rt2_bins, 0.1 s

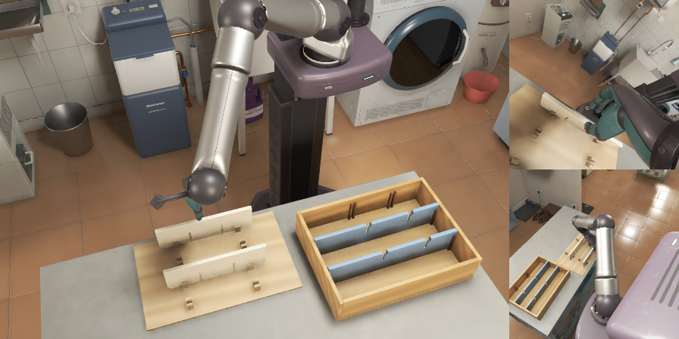R 322 -460 128, 0 -1 -100, -100 2 0, 27, tips 15 26 124, 21 68 125, 4 68 125, -13 68 122, -27 70 109. Base. Camera 1086 -565 1106, -63 22 -74, 35 94 -3

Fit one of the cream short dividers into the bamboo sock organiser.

0 128 128 126 128 128 128 182 128 128 128 128 128 128 128 128 128 128 128 128 128 128 128 128 128 128
